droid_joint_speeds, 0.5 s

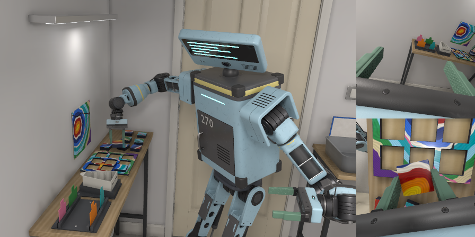R joints 4 86 -12 98 103 -65 111, 355 -500 88, 10 32 -94, 95 -31 0, 54. L joints -24 27 68 111 128 -83 117, 230 506 258, 77 -63 -7, -63 -78 5, 110. Torso joints 507. Base. Camera 919 1077 782, -49 -82 -31, -87 50 5

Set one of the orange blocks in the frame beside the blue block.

[0.76, -0.56, -0.28, -0.12, -0.42, -0.73, -0.43, 0.60, 0.00, 0.00, 0.00, 0.00, 0.00, 0.00, 0.00, 0.00, 0.000, 0.000, 0.000, 0.000]
